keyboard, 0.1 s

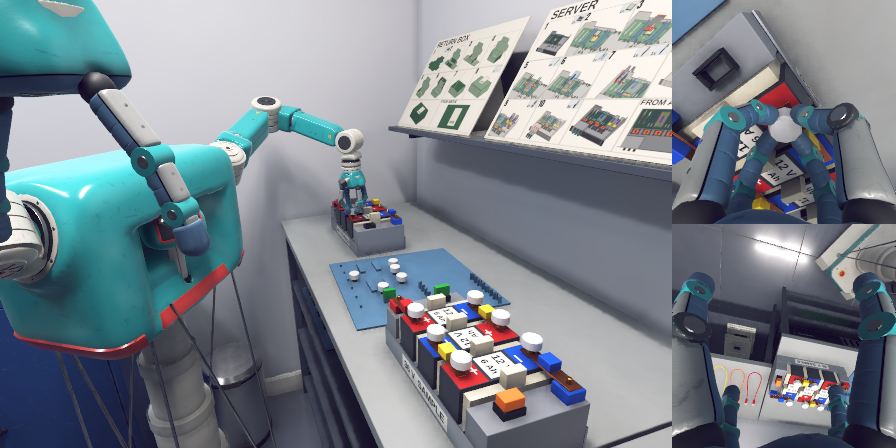R -151 65 207, 0 100 0, 27 0 96, 126, tips 0 -73 123, 72 0 123, 0 72 123, -72 0 123. L 33 352 1156, 1 100 0, -90 1 -43, 19, tips 0 16 122, 15 0 122, 0 -16 122, -18 0 123. Base. Camera 1341, -2 32 95, 100 7 0

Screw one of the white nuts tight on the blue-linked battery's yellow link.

L> x15 index 0 -1 0 middle 1 0 0 ring 0 -1 0
